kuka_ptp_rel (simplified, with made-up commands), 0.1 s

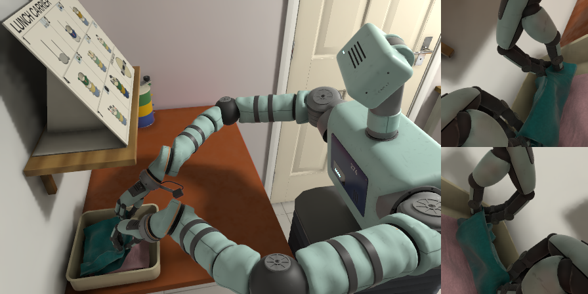R joints 82 43 -67 80 54 -48 49, 703 -75 75, 35 1 -94, 80 53 30, 0, tips 14 32 105, 17 46 105, 4 41 107. L joints 98 37 -91 78 50 -50 81, 696 21 76, 35 2 -94, -86 41 -31, 0, tips 14 -35 102, 18 -50 104, 3 -44 104. Torso joints 176. Base. Camera 527 540 753, -12 -80 -59, -99 14 1

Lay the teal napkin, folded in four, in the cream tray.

R: PTP_REL {A1 0.74, A2 -0.22, A3 -0.73, A4 -1.17, A5 6.07, A6 -1.67, A7 -2.17}
R: GRIP(0.2)
L: PTP_REL {A1 0.64, A2 -0.47, A3 -0.73, A4 -1.44, A5 7.01, A6 0.36, A7 -4.26}
